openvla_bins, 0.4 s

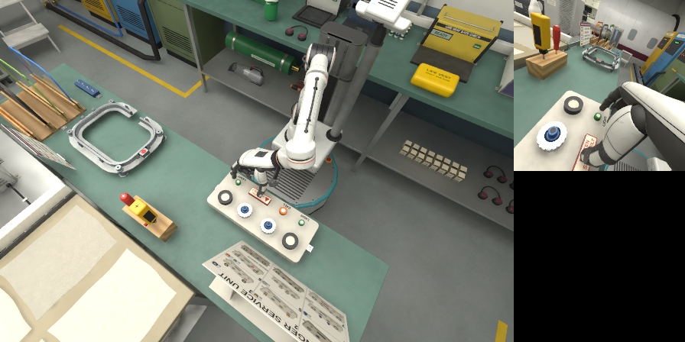R -38 49 940, -19 63 75, -81 -54 25, 69, tips 23 5 177, 21 129 178, 9 62 105, -14 57 93, -30 55 85. Base. Camera 926, 1 -49 -87

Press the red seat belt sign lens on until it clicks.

138 91 95 125 132 126 90 129 134 128 129 123 128 128 128 126 128 128 127 128 129 126 128 128 128
